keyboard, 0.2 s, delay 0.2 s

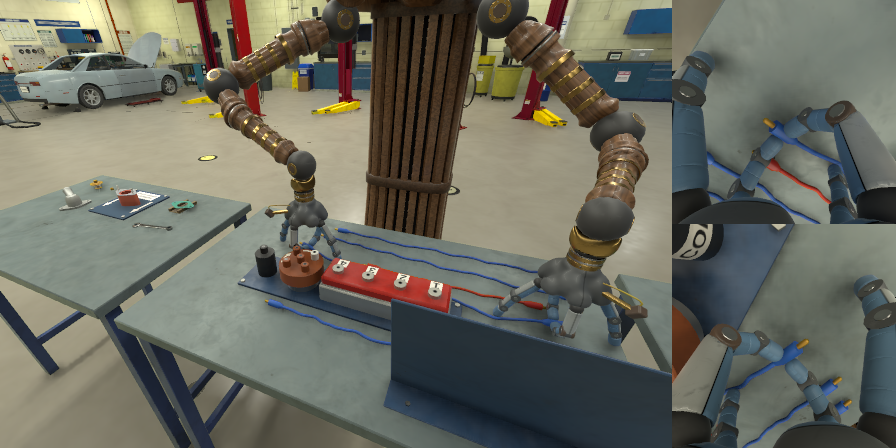R -100 572 824, 1 100 0, 57 0 82, 10, tips 0 -15 162, 116 0 177, 1 15 162, -116 0 177. L 494 574 496, 0 100 0, -38 0 -93, 10, tips 0 14 162, 116 0 177, 0 -15 163, -116 0 177. Base. Camera 592, -1 51 86, 100 2 0

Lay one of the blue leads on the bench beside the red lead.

R> f3 z3 thumb 0 0 1 index 12 0 -9 middle 0 2 1 ring -11 0 -9 L> f1 z4 thumb 0 2 0 index 3 0 -2 middle 0 -1 1 ring -3 0 -2
